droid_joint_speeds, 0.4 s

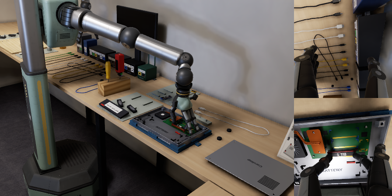R joints 78 62 -128 17 -65 43 135, 371 -801 826, -1 1 -100, 20 -98 -1, 52, tips 0 -37 145, 23 89 140, 0 33 146, -23 86 141. L joints 139 78 -137 134 -85 7 -38, 357 376 965, 0 0 -100, 100 0 0, 126, tips 0 76 145, 23 -74 147, 0 -74 147, -23 -74 147. Torso joints 727. Base. Camera -400 -1792 1532, 46 78 -42, 87 -50 2

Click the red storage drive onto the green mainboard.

[-0.01, -0.02, -0.12, -0.01, 0.08, 0.11, 0.06, 0.70, 0.000, 0.000, 0.000, 0.000, 0.000, 0.000, 0.000, 0.000, 0.000, 0.000, 0.000, 0.000, 0.00, 0.00, 0.00, 0.00, 0.00, 0.00, 0.00, 0.00, 0.000, 0.000, 0.000, 0.000, 0.000, 0.000, 0.000, 0.000, 0.000, 0.000, 0.000, 0.000, 0.000, 0.000, 0.000, 0.000]
